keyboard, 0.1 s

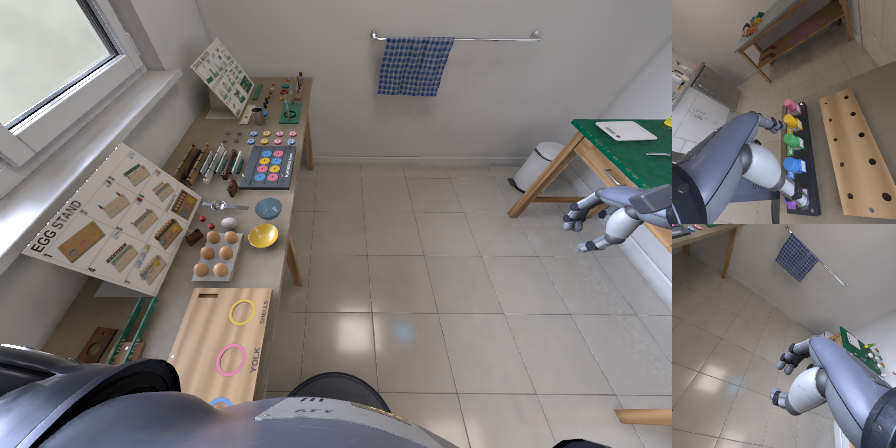R 436 361 251, 0 100 0, 16 0 99, 29, tips 15 25 124, 23 69 125, 6 69 125, -10 40 66, -22 39 59. L -312 569 -245, -2 100 -2, -34 1 94, 96, tips 15 12 123, 24 -104 125, 6 -106 125, -10 -41 66, -21 -39 60. Base. Head 9 53. Camera 1523, 0 79 61, 100 0 0

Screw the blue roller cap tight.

R> x1 L> a17 r8 w3
